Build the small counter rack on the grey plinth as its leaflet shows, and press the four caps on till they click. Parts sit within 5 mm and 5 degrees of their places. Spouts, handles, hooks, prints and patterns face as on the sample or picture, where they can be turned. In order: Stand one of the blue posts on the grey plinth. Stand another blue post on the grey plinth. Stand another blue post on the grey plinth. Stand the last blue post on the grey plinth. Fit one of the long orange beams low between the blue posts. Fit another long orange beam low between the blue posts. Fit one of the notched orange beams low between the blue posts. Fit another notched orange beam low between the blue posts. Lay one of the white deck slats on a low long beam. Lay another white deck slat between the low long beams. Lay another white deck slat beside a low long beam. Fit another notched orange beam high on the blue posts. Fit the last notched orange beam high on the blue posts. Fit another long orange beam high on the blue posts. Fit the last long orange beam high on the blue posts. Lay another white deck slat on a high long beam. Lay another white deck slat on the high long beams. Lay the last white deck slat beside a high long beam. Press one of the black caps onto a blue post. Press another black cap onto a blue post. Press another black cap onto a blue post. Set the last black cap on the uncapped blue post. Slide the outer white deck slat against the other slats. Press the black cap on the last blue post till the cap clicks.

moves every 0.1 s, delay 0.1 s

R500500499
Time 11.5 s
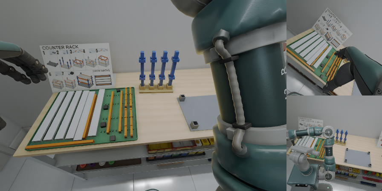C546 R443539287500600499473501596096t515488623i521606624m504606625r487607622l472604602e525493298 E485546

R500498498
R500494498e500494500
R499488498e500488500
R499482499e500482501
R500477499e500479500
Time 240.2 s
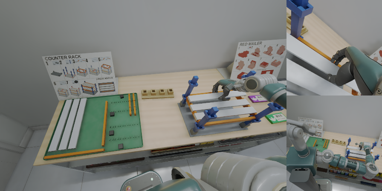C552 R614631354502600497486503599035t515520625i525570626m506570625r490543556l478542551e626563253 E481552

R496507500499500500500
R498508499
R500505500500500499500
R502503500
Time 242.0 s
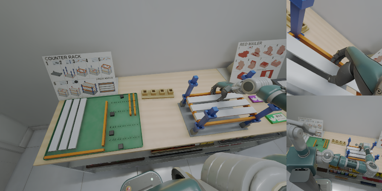C552 R614636354500600496486504599040t515518625i524573626m506573626r490543556l478542551e626563255 E481552

Ri500504500
Ri499502499m500502499r500497504l501498506
Rr500499505l501499503
R499498499r500499505l500500503
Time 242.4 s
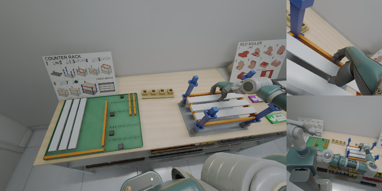C552 R614636354500600496486504599045t515516625i524577625m506576625r490540562l478540556e626563255 E481552

R499494499r500500504l500500502
R499490499
R499486499t500501499
R495478500500498500500t500507499i500495500m500495500r500500501l501499502e500503498
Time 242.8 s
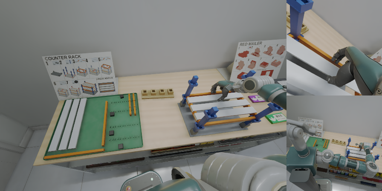C552 R614633355500600496486504599046t515515625i523577625m506576625r490540565l478540558e626562254 E481552

R489467502500496500500t500512500i500489500m500489500e500502499
R480459505499491500500t500511500i500489500m500489500e500499505
R469458509499486500500t500509500i500496500m500495500e499496516
R461459512498482500500t500503500i500496500m500496500
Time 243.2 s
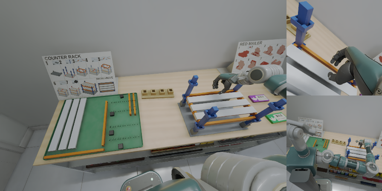C552 R607617357500600495474505597023t515528624i524566625m506565625r490540566l479539560e626562256 E481552

R459459513498481499500t500503500
R459459512498481499500i500498500l500500499
R459459512499481500500t500501500i500499500l500501500
R463463510499483500500t500503499i500498499m500498499
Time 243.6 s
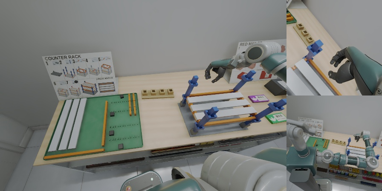C552 R591601362503600493449507586018t515530624i524564625m506563625r490540566l479539559e624558267 E481552

R469470508499486500500t501508498i500496499m500496499r500500497l500500498
R475480506499489499500t500499500i500500501m500501500r500500499l500499500
R480489504499491500500t499497501i500501501r500500501
R478497502499489500500t499496501l500500501
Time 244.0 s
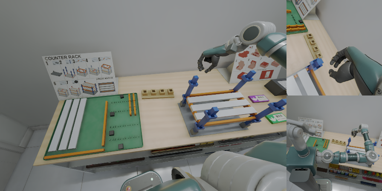C552 R581592365504600492435509576016t515532624i524563626m506563625r490540565l478539559e622553276 E481552

R470501502500486499500
R462502504500483499500
R458503504499482499500
R457507505499481499500
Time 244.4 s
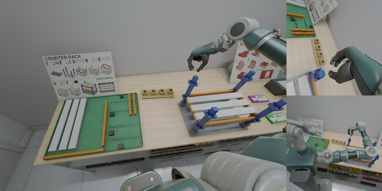C552 R567593367507599493420510559017t515531624i524563625m506563625r490540566l478539560e618550285 E481552

R457513504500480498500
R456520503500481498500e482490528
R455528502500482499500e479490530
R454532501500485499500e479495528
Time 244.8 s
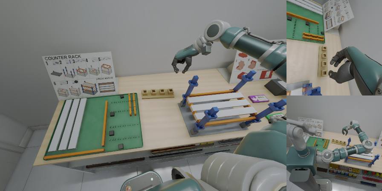C552 R550601369511599494407512536017t515531624i524563625m506563625r490540566l478539560e610545297 E481552

R453535499500488499500
R452534497500490500500
R453534496500490500500
R453534495501491499500
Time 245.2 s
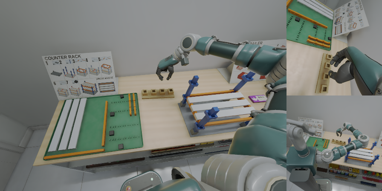C552 R531615369513599496403513520017t515531624i524563625m506563625r490540566l478539560e600546309 E481552

R453534495501491499500e469507527
R453534494500491500500e467508526
R453534492500491500500e466510524
R454535490501491500500
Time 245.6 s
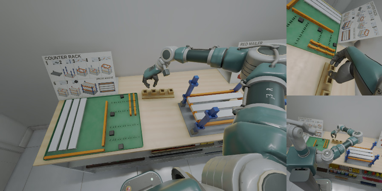C552 R513629367514599497401515508017t515531624i524563625m506563625r490540566l478539560e587550319 E481552

R454534488501491499500
R454533488500491499500
R454533487500491499500e460520516
R456533488501491500500e460520513
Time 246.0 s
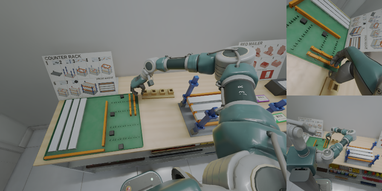C552 R495643362516599499401516495017t515531624i524563625m506563625r490540566l478539560e571557327 E481552

R460531489501492500500e462520510
R470527491501494500500e470519506
R484521494
R495512498
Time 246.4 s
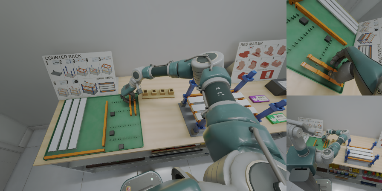C552 R483654359517599502402517486017t515531624i524563625m506563625r490540566l478539560e561562329 E481552

R499505499
hold
hold
R499503498499500500500
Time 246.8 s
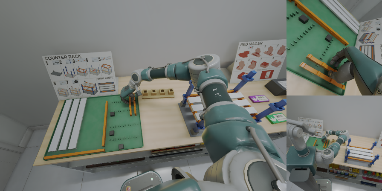C552 R482656359516599502402516486017t515531624i524563625m506563625r490540566l478539560e559565329 E481552

R499507497
R499514497
R499517498
R499516499
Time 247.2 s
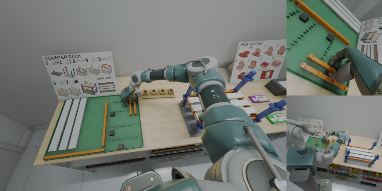C552 R482661359516599501402516486017t515531624i524563625m506563625r490540566l478539560e557568329 E481552

R499511499
R500505499
R500501498
hold
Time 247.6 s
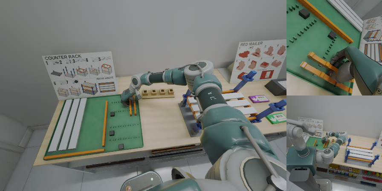C552 R482664359516599501402516486017t515531624i524563625m506563625r490540566l478539560e556571329 E481552

Rt500503500i500497500m500498500
Rt500505500i500495500m500496500
Ri500495500m500496500
Rt500502500i500494500m500496500
Rt500499500i500499499m500496500
